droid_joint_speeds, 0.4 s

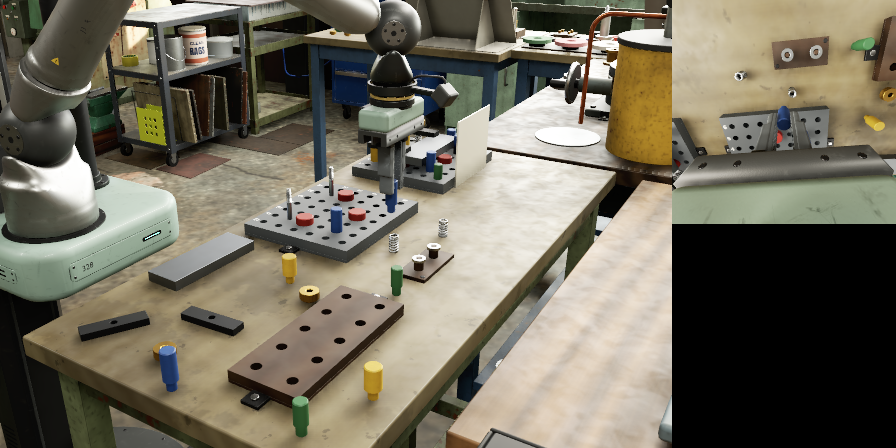R joints -9 33 19 87 -12 62 32, 561 219 102, 1 0 -100, -1 -100 0, 17. Torso joints 462. Base. Camera 1055 -666 483, -51 76 -40, 83 55 -2

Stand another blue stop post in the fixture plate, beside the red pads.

[-0.33, -0.10, 0.04, 0.23, 0.00, -0.13, 0.41, 1.00, 0.000, 0.000, 0.000, 0.000]
